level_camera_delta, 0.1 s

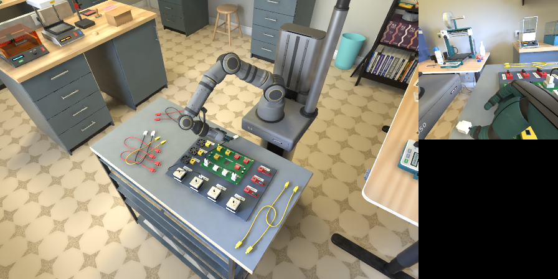R 45 846 807, 59 64 49, 64 0 -77, 20, tips 13 17 105, 13 61 105, 5 37 62. Base. Camera 1758, -4 73 68, 100 5 0

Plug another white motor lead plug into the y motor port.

R503509503500501500501t500500500i500500500m500500500
